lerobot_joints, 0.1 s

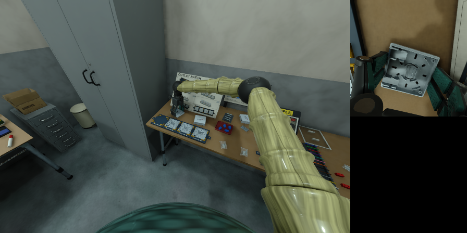R joints 101 17 61 68 110 71 3, 918 -40 821, 0 1 -100, 67 -74 -1, 85. Torso joints 578. Base. Camera 136 -2 1435, 76 -2 -65, -2 -100 0
{"j1.pos": 100.5, "j2.pos": 16.8, "j3.pos": 61.1, "j4.pos": 68.0, "j5.pos": 110.4, "j6.pos": 70.5, "j7.pos": 2.6, "grip.pos": 76, "t1.pos": 577.8, "forward.pos": 0.0, "left.pos": 0.0, "turn_left.pos": 0.0}

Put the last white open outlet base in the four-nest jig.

{"j1.pos": 102.5, "j2.pos": 16.6, "j3.pos": 62.0, "j4.pos": 69.5, "j5.pos": 111.1, "j6.pos": 72.2, "j7.pos": 2.1, "grip.pos": 67, "t1.pos": 578.0, "forward.pos": 0.2, "left.pos": 0.0, "turn_left.pos": 0.0}
